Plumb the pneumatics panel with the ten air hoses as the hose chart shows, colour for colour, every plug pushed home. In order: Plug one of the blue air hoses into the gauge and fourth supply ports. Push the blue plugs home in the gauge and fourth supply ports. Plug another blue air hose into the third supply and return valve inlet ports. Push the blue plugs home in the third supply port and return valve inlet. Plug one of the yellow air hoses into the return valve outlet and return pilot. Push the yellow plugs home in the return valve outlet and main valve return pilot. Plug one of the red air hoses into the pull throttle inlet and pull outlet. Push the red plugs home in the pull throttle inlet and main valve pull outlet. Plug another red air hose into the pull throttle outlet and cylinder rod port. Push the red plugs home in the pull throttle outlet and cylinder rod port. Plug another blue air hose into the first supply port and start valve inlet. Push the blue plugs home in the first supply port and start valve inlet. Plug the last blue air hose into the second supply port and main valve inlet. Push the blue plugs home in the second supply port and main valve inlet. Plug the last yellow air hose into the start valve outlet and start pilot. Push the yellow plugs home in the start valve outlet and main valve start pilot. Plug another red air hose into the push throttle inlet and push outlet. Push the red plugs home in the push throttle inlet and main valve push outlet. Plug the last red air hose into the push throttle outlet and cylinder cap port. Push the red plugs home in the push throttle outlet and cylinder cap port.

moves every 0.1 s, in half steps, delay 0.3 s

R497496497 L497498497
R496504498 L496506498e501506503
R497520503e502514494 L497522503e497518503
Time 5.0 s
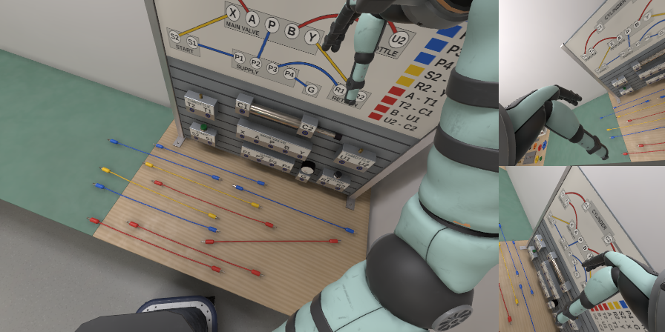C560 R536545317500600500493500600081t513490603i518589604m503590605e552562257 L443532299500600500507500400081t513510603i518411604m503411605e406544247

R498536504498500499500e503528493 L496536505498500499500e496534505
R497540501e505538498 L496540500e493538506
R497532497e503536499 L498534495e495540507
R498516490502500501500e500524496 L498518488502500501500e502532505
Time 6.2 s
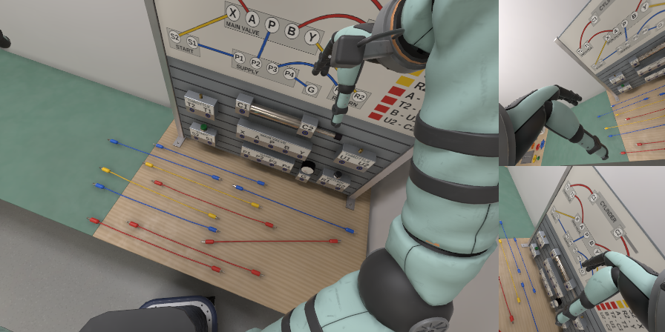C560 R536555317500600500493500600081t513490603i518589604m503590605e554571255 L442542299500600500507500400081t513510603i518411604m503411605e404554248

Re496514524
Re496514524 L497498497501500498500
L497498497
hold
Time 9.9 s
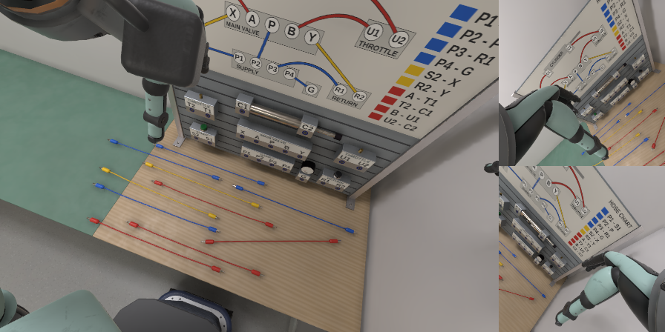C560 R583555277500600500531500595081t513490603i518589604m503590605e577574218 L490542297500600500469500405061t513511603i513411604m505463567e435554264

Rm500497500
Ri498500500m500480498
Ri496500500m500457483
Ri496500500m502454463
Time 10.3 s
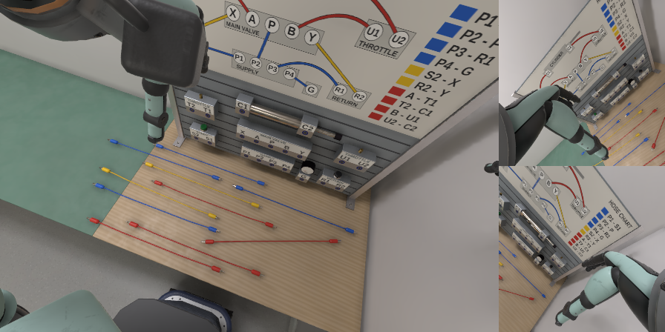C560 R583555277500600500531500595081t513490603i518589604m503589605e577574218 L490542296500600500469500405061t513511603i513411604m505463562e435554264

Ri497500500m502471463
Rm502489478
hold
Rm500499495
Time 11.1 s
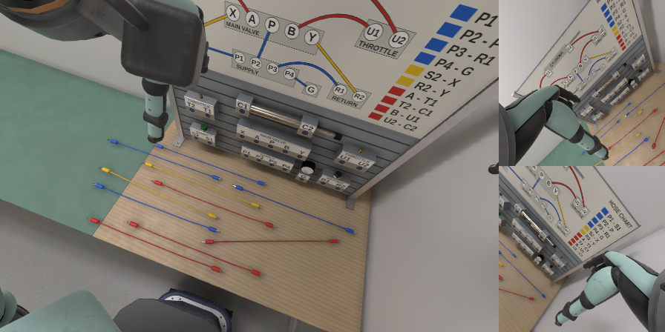C560 R583555277500600500531500595060t513490603i513588604m505537563e577574218 L490542297500600500469500405060t513510603i513412604m505464562e435554264

R442528569490496513500t500513500i500487500e479494539 L516574555488498512500t500487500i500513500
R434536576490494513500t500512500i500488500 L517586562487500514500t500488500i500513500
R435542574490494513500t500513500i500488500 L518590560487502516500t500487500i500512500
R436548568489492510500t500512500i500488500 L515590552487502516500t500488500i500512500
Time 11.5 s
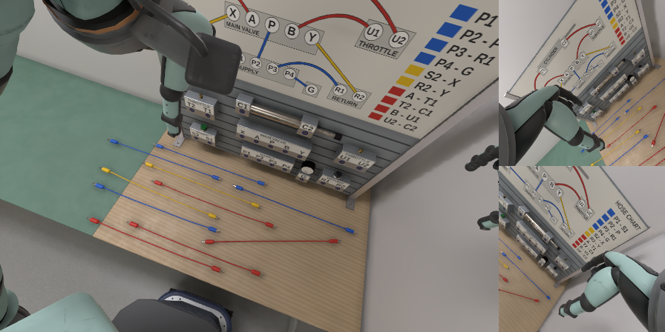C560 R574560288493600494530507595037t513505605i513572605m505537562e574572224 L493554305493599493470491405037t513495605i513428605m505464562e436558272

R436552562487488510500t500509500i500495500 L512590547487504514500t500491500i500505500
R433556558488484508500t500502500i500496500 L504592545489506515500t500498500i500504500
R431562555489482506500t500503500 L501592544489508515500t500497500
R428568550489476506500t500507498i500491498m500500499e489538556 L497590542490510513500t500494498i500508498
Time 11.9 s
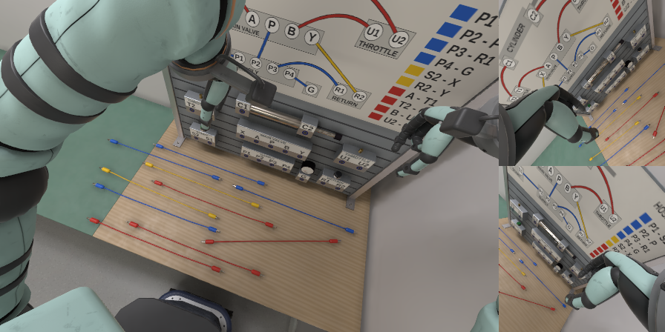C560 R562569302487598485524517596018t513517605i513560605m505537562e570574236 L496572316482597484470479407018t513483605i513440605m505464562e439567284

R429574543489472506500t500501500i500499500m499500500e490544559 L494590539490512513500t500499500i500501500e502560551
R431578533488466502500t499500500m500500501 L491584535491514511500t500494499i500506499
R431580523489458500500t500498501m500500501 L488580534493518510500t501485496i502514496m500500498
R432582510492450499500 L485572530496520509500t500501500i500498500m501500500
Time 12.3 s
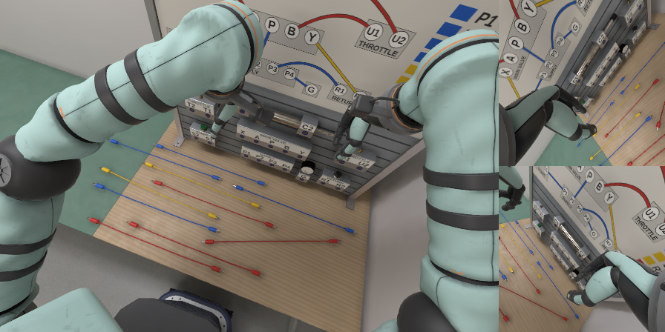C560 R547584314485595474507528596010t513523604i513554605m505537562e567581247 L497593326469593478467468411010t513477604i513445605m505464562e439578295

R436586503494444498500 L483564530499522508500m500500501
R446584494499440497500 L481552529502522505500t499509502
R455580487502436496500 L482540527504524502500i499496501
R466578483504436495500 L483530525507524499500
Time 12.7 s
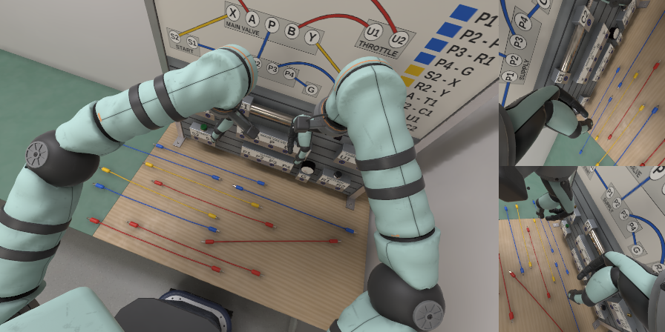C560 R531606318500593463470536588013t513521605i513557605m505537563e566592256 L494612335458588480456461419006t513474603i514447604m505464562e436590303

R473578482509436495500 L484524526511520496500e481546524
R480580481513438495500 L488518523511518494500e484546521
R485584478515438496500 L490514524512518492500
R489590480518442495500e512600503 L493514521516516489500
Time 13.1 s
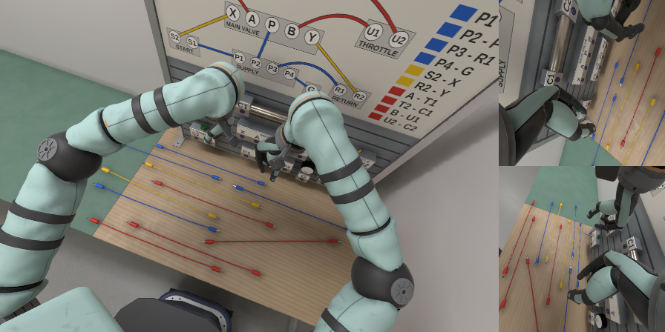C560 R524625316521594472432535565013t513521605i513557605m505537563e569606260 L490621342456589492443465426012t513478604i513443605m505464562e430599309

R490598483521448496500 L498518519516514487500
R493602486524460500500 L505526518515508485500
R495606491523472501500 L513536514513502480500
R503606497520492504500 L522550510511496479500
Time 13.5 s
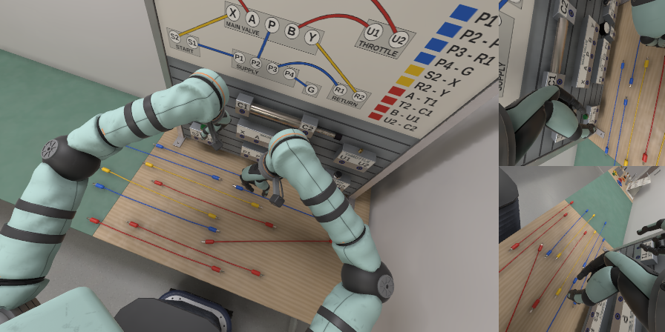C560 R522646313532595498411530534013t513521605i513557605m505537563e573628260 L490625348463592507431478431012t513478604i513443605m505464562e424608313

R511604505518512508500e497614455 L530564506509490480500
R527596514517532507500e494606449 L539576501508484482500
R543588521515548506500 L545584497506480485500
R562574522513558506500 L543586492505480489500
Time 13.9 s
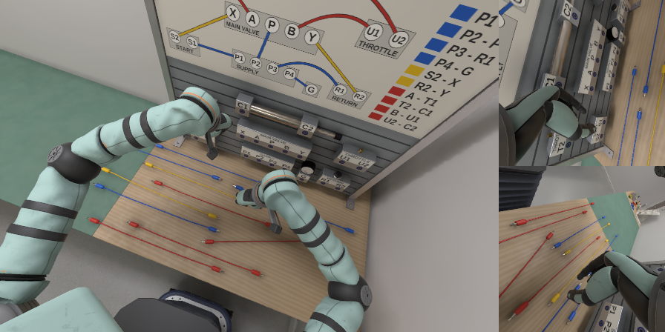C560 R522670313528595516408522532013t513521605i513557605m505537563e575653251 L495636352477596515431494427012t513478604i513443605m505464562e421620315

R579560523512562503500 L540584489506480496500
R591544522512560498500 L533574488506480501500
R598532516509558495500e505522469 L530566487507482503500
R603522509508556492500 L524560484508486506500
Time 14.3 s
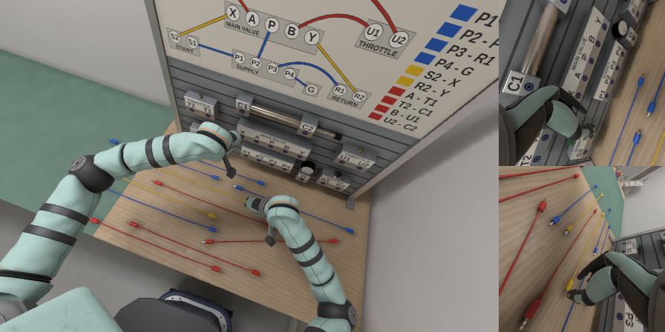C560 R533686318529595514424514563013t513521605i513557605m505537563e575667240 L504654351482597516442502419012t513478604i513443605m505464562e428631314

R607514505508554491500 L520552485509488508500
R607504498509550489500 L517546486509488508500
R605500493507548488500 L513542484509490508500
R606492487508546486500 L511538485510490511500
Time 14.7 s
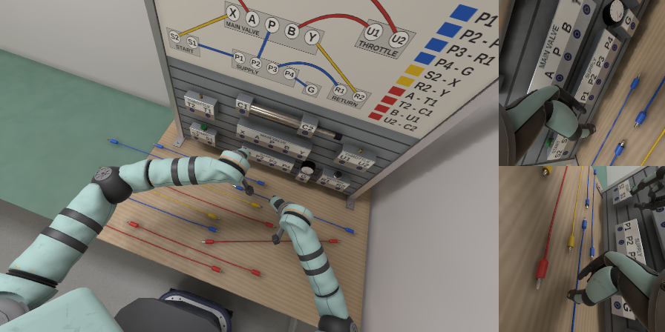C560 R559694321538592504463511592013t513521605i513557605m505537563e577670233 L511670348475595519454505412012t513478604i513443605m505464562e437637311

R601488483508542486500 L508534486512492512500
R569488486504528491500 L505520489508496508500
hold
R502492501 L496498498
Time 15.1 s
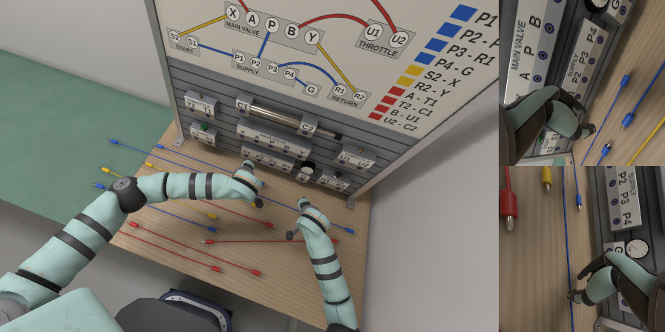C560 R580694319545589496493508599013t513521605i513557605m505537563e581669228 L514679346467591523459508409012t513478604i513443605m505464562e445641306

hold
hold
R499496497
R497494497 L497496497
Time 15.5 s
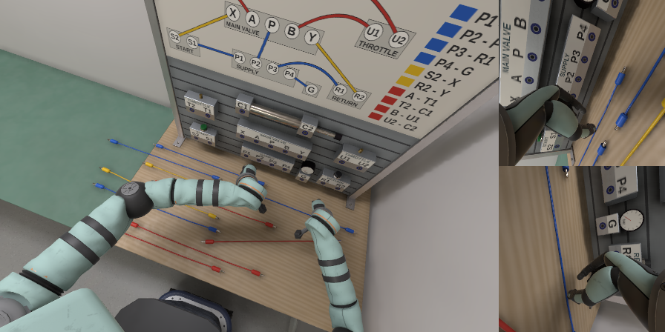C560 R586693318547588493501507600013t513521605i513557605m505537563e581669227 L514681345464590525460509409012t513478604i513443605m505464562e445641306

R497492497 L495494496
L495494496
hold
hold
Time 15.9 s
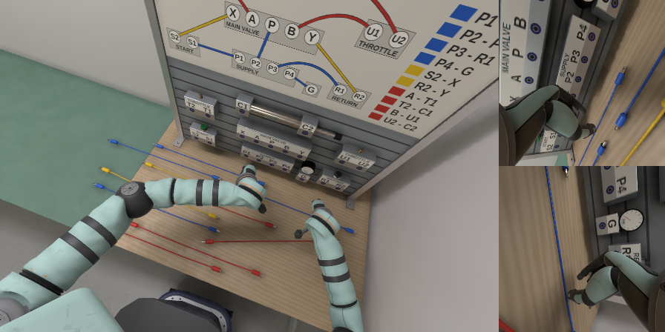C560 R586693317547588493501507600013t513521605i513557605m505537563e581669227 L514681345464590525460509409012t513478604i513443605m505464562e445641306

R541488485503518493500 L501510494506496507500
R586480472506534487500 L503522488510494511500
R598476464506536487500 L504524486514494513500
R593472462506534487500 L503522488514494513500
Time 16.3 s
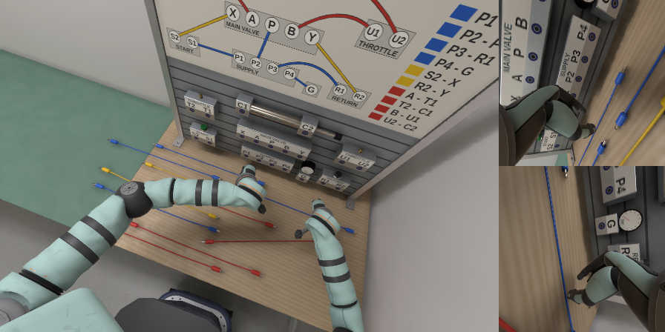C560 R590692316549587491507506600013t513521605i513557605m505537563e582668226 L514682345462589526461510408012t513478604i513443605m505464562e447642305

R573476468505528489500 L499516491510496511500
R549482478504520491500 L499510493508498508500
R523488488501512494500
R504492495
